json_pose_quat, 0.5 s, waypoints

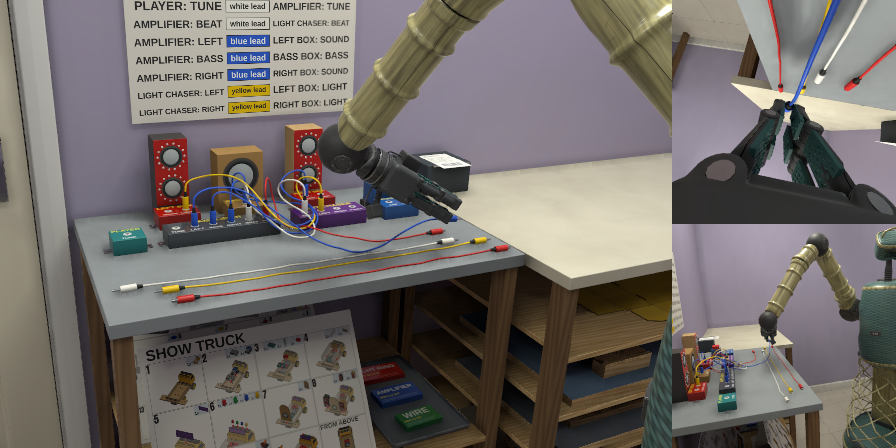R 636 -407 95, -57 -65 -51, 73 -68 6, 11. Base. Camera 131 739 503, 51 -79 -34, -83 -55 3
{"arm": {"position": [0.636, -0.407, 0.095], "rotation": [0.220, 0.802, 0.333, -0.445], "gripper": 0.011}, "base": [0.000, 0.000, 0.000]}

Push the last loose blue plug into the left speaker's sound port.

{"arm": {"position": [0.696, -0.382, 0.186], "rotation": [0.201, 0.895, 0.221, -0.331], "gripper": 0.000}}
